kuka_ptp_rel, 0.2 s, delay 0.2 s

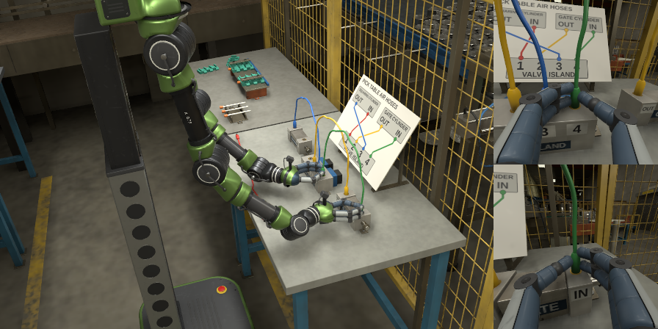R joints 23 4 47 117 -58 -49, 598 -320 941, 98 -22 1, -22 -97 6, 6, tips 0 -13 143, 12 10 146, -12 11 146. L joints -34 10 39 160 -41 -78, 568 -66 941, 99 -13 1, -13 -99 -5, 6, tips 0 11 142, 12 -11 146, -12 -12 146. Torso joints 817. Base. Camera -26 -1523 2003, 18 82 -54, 96 -26 -9

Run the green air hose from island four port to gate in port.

R: PTP_REL {A1 0.00, A2 0.05, A3 -0.19, A4 0.08, A5 -0.06, A6 -0.15}
R: GRIP(22.5)
R: SET_thumb({thumb_x 0.0, thumb_y -21.3, thumb_z 8.6})
R: SET_index({index_x 0.0, index_y 19.4, index_z 6.0})
R: SET_middle({middle_x 0.0, middle_y 19.4, middle_z 6.4})
L: PTP_REL {A1 0.00, A2 0.03, A3 -0.07, A4 0.01, A5 -0.02, A6 -0.01}
L: GRIP(23.1)
L: SET_thumb({thumb_x 0.0, thumb_y 21.4, thumb_z 7.7})
L: SET_index({index_x 0.0, index_y -19.4, index_z 5.5})
L: SET_middle({middle_x 0.0, middle_y -18.8, middle_z 5.5})
